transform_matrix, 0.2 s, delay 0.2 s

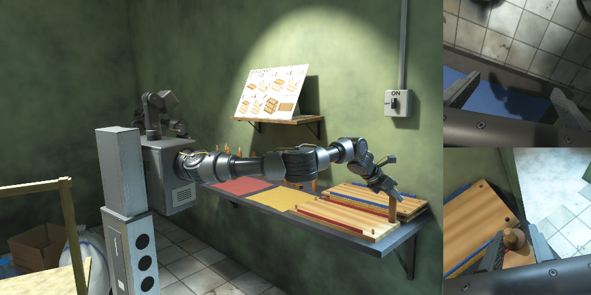R 552 -790 924, 58 -40 -71, -57 -82 0, 36. L 503 385 854, 0 0 -100, 0 100 0, 110. Base. Camera -683 -1139 1368, 69 70 -19, 70 -71 -6
right matrix: 0.580 -0.571 0.581 0.552 -0.406 -0.821 -0.402 -0.790 0.707 -0.002 -0.708 0.924; gripper: 0.036
left matrix: -1.000 -0.001 0.000 0.503 -0.001 1.000 0.000 0.385 0.000 0.000 -1.000 0.854; gripper: 0.110
base: 0.000 0.000 0.000

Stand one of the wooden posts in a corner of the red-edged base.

right matrix: 0.580 -0.571 0.581 0.546 -0.406 -0.821 -0.401 -0.784 0.706 -0.003 -0.708 0.961
